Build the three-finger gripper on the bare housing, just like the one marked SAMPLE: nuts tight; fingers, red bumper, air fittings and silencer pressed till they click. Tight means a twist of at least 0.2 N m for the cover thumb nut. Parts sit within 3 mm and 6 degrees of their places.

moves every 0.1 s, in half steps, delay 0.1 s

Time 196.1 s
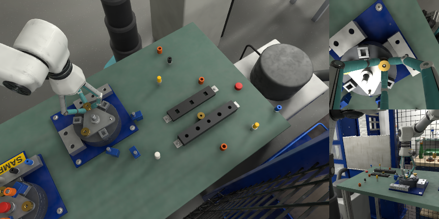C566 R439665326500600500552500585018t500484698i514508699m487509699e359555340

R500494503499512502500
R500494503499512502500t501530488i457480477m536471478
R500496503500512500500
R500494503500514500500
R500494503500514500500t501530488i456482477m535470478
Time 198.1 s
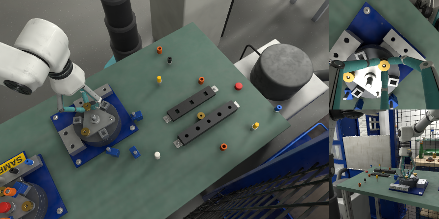C566 R439665326500600500572500569018t500484698i514507699m487509699e359556340

Rt501530488i455485476m534466477
Rt501530488
Rt501530488
Rt501529488
R500496503500504500500t501529488
R500496503500508500500t501529488i454485476
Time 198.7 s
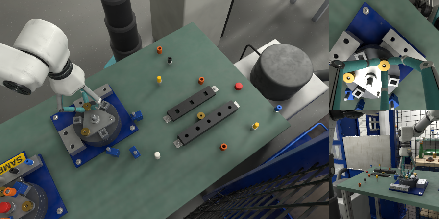C566 R439665326500600500573500569018t500484698i514507698m487509699e359556340

R500494503500510500500t501530488m533466476
R500494503500512500500t501530488
Rt501529488
Rt501529488i455486476m533465476
Rt501529488
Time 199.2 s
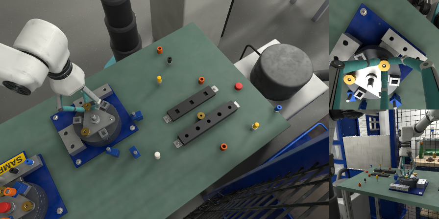C566 R439665326500600501576500565018t500484698i514507698m487508699e359556340

R500494503499504502500t501529488
Rt501530488
Rt501530489i455486477
Rt501529488
R500494503498504499500t501530488
R500496503498516499500t501530488
